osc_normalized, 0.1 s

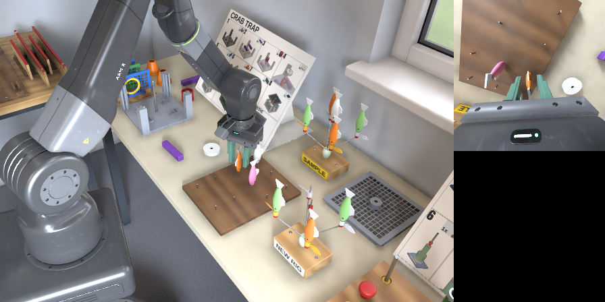R 507 153 820, 0 0 -100, -66 75 0, 32. Base. Camera 168 -626 1548, 28 72 -64, 93 -36 1

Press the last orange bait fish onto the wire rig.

[0.001, 0.000, -0.020, -0.003, -0.006, 0.007, 0.42, 0.000, 0.000, 0.000]
